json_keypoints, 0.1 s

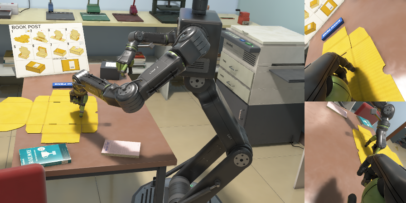R 336 -186 102, 4 11 -99, 32 94 12, 26, tips 16 18 106, 16 75 108, 6 44 74, -10 40 66, -22 39 60. L 505 71 17, 3 0 -100, -34 94 -1, 46, tips 7 -5 125, 14 -90 127, 6 -44 67, -10 -40 59, -21 -40 54. Base. Camera 138 1577 762, 3 -91 -40, -100 -6 8
{"right": {"points": [331.8, -199.0, 221.5, 329.0, -207.2, 99.7, 343.6, -163.9, 105.1], "thumb": [16.2, 18.3, 106.4], "index": [16.2, 75.1, 107.7], "middle": [6.0, 43.6, 74.5], "ring": [-10.2, 40.3, 66.1], "little": [-21.6, 38.9, 60.0]}, "left": {"points": [502.3, 71.1, 137.2, 494.3, 101.9, 16.9, 516.6, 39.6, 17.6], "thumb": [6.8, -5.5, 125.0], "index": [14.2, -89.6, 126.7], "middle": [6.2, -43.7, 67.1], "ring": [-9.5, -40.3, 59.4], "little": [-21.0, -39.7, 53.7]}, "base": [0.0, 0.0, 0.000]}

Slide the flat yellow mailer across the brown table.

{"right": {"points": [332.2, -199.0, 221.6, 329.4, -207.1, 99.7, 344.0, -164.0, 105.1], "thumb": [16.3, 18.5, 106.6], "index": [16.0, 75.2, 107.7], "middle": [6.0, 42.9, 74.5], "ring": [-10.3, 40.4, 65.4], "little": [-21.4, 38.9, 60.1]}, "left": {"points": [497.5, 72.1, 125.4, 485.7, 106.8, 5.3, 510.7, 36.9, 5.5], "thumb": [14.7, 0.1, 125.1], "index": [15.2, -94.6, 125.7], "middle": [6.2, -43.7, 68.1], "ring": [-10.5, -41.3, 60.4], "little": [-21.0, -40.7, 54.7]}, "base": [-0.1, 0.0, 0.000]}
